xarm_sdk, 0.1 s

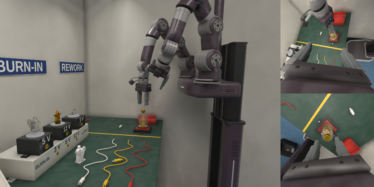R 369 -42 181, 0 0 -100, 68 -73 0, 49. L 327 126 323, 27 -63 -73, -91 9 -41, 94. Camera 425 1134 393, -3 -99 -13, -100 3 1
right.set_servo_cartesian([368.8, -41.8, 181.5, -179.9, -0.1, 42.7])
right.set_gripper_position(440)
left.set_servo_cartesian([326.8, 125.6, 322.5, -150.5, -32.9, -112.8])
left.set_gripper_position(850)

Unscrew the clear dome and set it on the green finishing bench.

right.set_servo_cartesian([368.1, -41.7, 176.7, -180.0, 0.0, 42.8])
right.set_gripper_position(376)
left.set_servo_cartesian([326.8, 125.7, 322.5, -150.5, -32.8, -112.8])
